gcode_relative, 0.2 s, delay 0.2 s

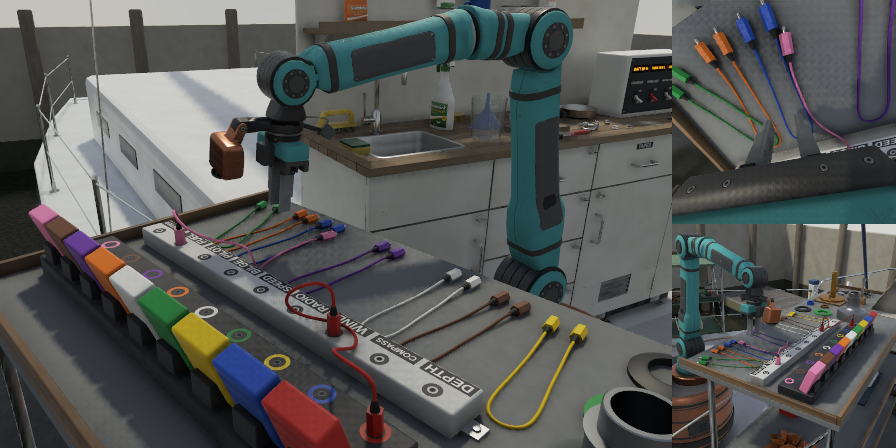R 572 -405 93, 1 -10 -100, 48 88 -8, 28. Camera 1389 131 436, -83 -42 -37, -46 89 0

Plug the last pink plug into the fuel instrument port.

G91 G1 X-9.9 Y13.6 Z-4.0 A2.9 B7.8 C-0.9 S28.5
